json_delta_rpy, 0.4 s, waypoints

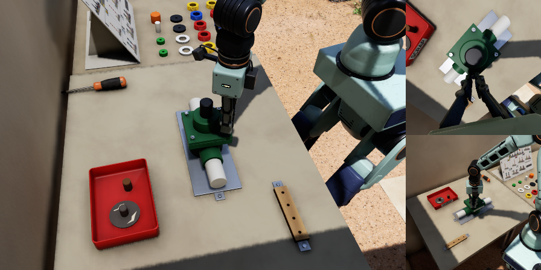R 438 14 129, 0 0 -100, -67 -75 0, 9. Base. Camera 726 516 717, -27 -62 -74, -92 40 1

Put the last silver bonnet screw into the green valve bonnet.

{"arm": {"position": {"x": -0.9, "y": 0.7, "z": -8.3}, "grip": 0.00}, "base": {"forward": -0.1, "left": 0.1, "turn_left": 0.0}}
